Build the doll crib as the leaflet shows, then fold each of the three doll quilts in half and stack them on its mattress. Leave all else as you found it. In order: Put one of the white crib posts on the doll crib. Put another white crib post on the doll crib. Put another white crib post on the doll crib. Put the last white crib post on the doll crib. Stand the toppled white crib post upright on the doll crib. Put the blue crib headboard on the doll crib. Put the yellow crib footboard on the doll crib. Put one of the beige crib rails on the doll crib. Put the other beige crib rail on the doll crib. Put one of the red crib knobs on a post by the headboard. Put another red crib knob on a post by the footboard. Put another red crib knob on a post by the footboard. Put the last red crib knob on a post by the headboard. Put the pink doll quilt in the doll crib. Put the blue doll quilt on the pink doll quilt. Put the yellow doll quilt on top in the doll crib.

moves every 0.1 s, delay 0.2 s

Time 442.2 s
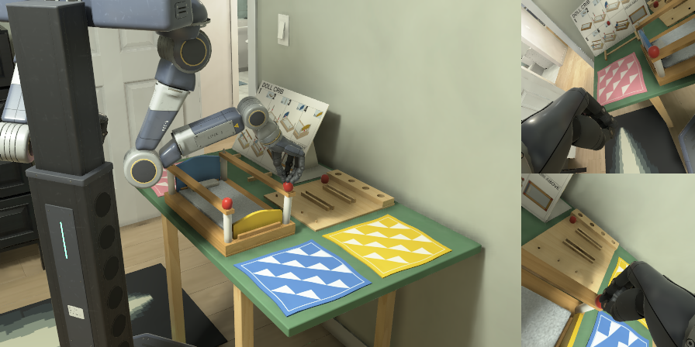C523 R516649596500600500585500553000t512542624i520547624m504548624r487551622l473553610e428625557 L374644648500600500434500425000t513458623i522452625m503450625r487449621l472447609e353609556

R500494500
hold
R499499500t504516493i498491496
Rt503507497i499496499m500499500
Rt502500499i501500500m500501501
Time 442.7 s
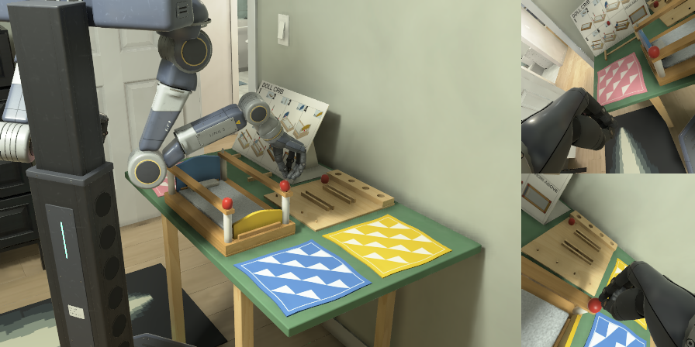C523 R517647596500600500585500553000t513544623i522549625m504549624r487551622l473553610e430626558 L374644648500600500434500425000t513458623i522452625m503450625r487449621l472447609e353609556

R500501500t502500499i501500500
R499503500t501498500i501507502m500504501r500503500l499503500
R498504500501499500500t501495500i501509501m500508500r500506500l500505500
Rt501493501i501512502m500508501r500507500l499508500
Ri500509500m500505500l500505500
